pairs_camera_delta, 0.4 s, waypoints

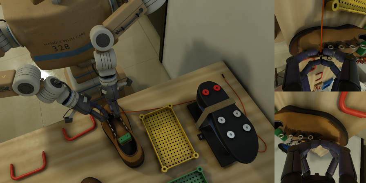R -119 92 774, 67 41 61, -42 -46 78, 0, tips 0 -8 130, 0 6 131. L -93 87 785, 5 82 57, 43 50 -75, 12, tips 0 15 130, 0 -14 130. Base. Camera 794, -5 -48 -88

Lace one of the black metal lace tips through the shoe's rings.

R: position x=-17 y=+0 z=-9 rotation rx=+0.2 ry=+0.2 rz=+0.0 thumb thumb_x=+0 thumb_y=+11 thumb_z=-7 index index_x=+0 index_y=-18 index_z=-12 | L: position x=+3 y=-17 z=-8 rotation rx=-0.1 ry=+0.0 rz=-0.4 grip=+1 thumb thumb_x=+0 thumb_y=+1 thumb_z=+0 index index_x=+0 index_y=+0 index_z=+0 | base forward=+0 left=-1 turn_left=+0.0
